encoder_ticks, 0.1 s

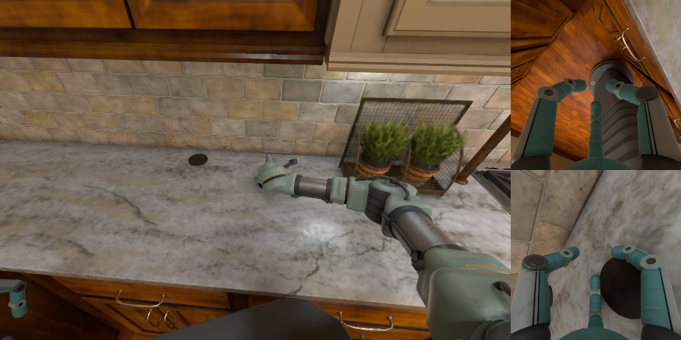R joints 62 33 -83 86 32 -77 -74, 702 -223 26, 80 -17 -57, -56 12 -82, 55, tips 0 -36 146, 31 17 147, -31 17 147. L joints 109 85 -108 136 -123 108 -14, 306 383 138, 0 0 -100, 86 -50 0, 35, tips 0 26 147, 22 -12 147, -22 -13 147. Torso joints 459. Base. Head -14 41. Camera 107 -19 587, 73 -19 -66, -25 -97 0
2751,2419,1108,3032,2413,1173,1207,55,0,-36,146,31,17,147,-31,17,147,3285,3011,814,3590,647,3276,1888,35,0,26,147,22,-12,147,-22,-13,147,459,0,0,2048,1885,2518

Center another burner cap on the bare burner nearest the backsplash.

2717,2445,1118,3139,2420,1077,1263,57,0,-36,146,31,21,147,-31,21,147,3285,3010,814,3590,647,3276,1888,36,0,27,147,22,-13,147,-22,-13,147,459,0,0,2048,1885,2518
